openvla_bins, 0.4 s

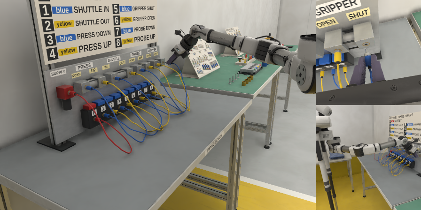R 66 -233 1456, -58 56 59, 53 -29 80, 13. Base. Camera 488, -3 -94 -33

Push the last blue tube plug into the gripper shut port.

119 126 134 128 130 129 0 128 128 128
